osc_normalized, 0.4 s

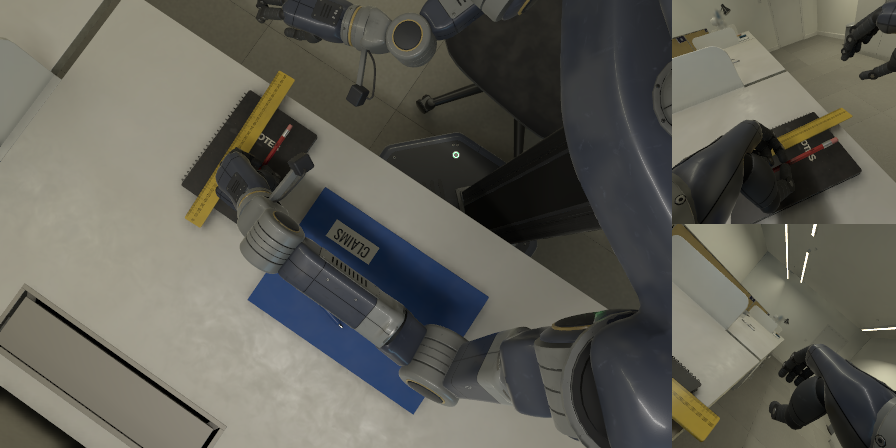R 323 -349 97, 51 -37 -78, 68 -39 63, 37, tips 15 21 124, 21 73 125, 4 73 126, -12 74 122, -28 75 109. L 396 -132 41, -26 -25 -93, -70 72 0, 0, tips 18 -35 106, 20 -52 108, 7 -43 67, -10 -41 60, -21 -40 54. Camera 306 69 943, -2 -9 -100, -98 19 0

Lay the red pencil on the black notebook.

[0.000, 0.000, 0.000, 0.000, 0.000, 0.000, 0.23, 0.000, 0.000, 0.000, 0.000, 0.000, 0.000, 0.000, 0.000, 0.000, 0.000, 0.000, 0.000, 0.000, 0.000, 0.000, 0.002, 0.000, -0.159, 0.000, 0.000, 0.000, 1.00, 0.000, 0.000, 0.000, 0.000, 0.000, 0.000, 0.000, 0.000, 0.000, 0.000, 0.000, 0.000, 0.000, 0.000, 0.000]
